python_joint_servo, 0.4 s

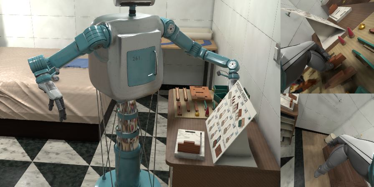R joints -46 31 74 124 79 -81 -23, 189 -541 239, -1 1 -100, 100 -1 -1, 96, tips 15 -12 123, 21 106 124, 4 106 125. L joints -1 56 1 78 92 -62 -67, 386 480 73, 0 0 -100, -71 71 0, 10, tips 15 -32 125, 21 -57 126, 4 -57 125. Torso joints 398. Base. Camera 1348 -1089 832, -70 61 -38, 66 75 1
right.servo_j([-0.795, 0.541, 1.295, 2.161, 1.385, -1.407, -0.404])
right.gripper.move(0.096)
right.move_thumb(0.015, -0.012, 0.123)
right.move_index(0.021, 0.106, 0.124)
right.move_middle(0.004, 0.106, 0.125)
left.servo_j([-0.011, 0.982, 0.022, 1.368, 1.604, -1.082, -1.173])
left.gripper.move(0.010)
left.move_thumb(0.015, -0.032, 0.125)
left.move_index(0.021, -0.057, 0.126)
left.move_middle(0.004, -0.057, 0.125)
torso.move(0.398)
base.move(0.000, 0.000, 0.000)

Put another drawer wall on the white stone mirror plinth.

right.servo_j([-0.795, 0.541, 1.295, 2.161, 1.385, -1.407, -0.405])
left.servo_j([-0.123, 1.047, 0.108, 1.529, 1.616, -1.076, -1.053])
left.gripper.move(0.000)
left.move_thumb(0.016, -0.044, 0.120)
left.move_index(0.021, -0.049, 0.122)
left.move_middle(0.004, -0.053, 0.124)
